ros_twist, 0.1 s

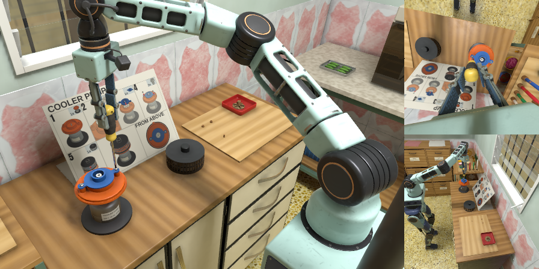R 566 212 1186, 1 -1 -100, -42 91 -1, 32. Base. Camera -81 547 1637, 56 -59 -59, -71 -70 3

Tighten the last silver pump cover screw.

twist: {linear: {x: -0.008, y: 0.002, z: -0.004}, angular: {x: 0.03, y: -0.03, z: -1.81}}
gripper: {position: 0.023}
cmd_vel: {linear: {x: 0.000, y: 0.000}, angular: {z: 0.00}}
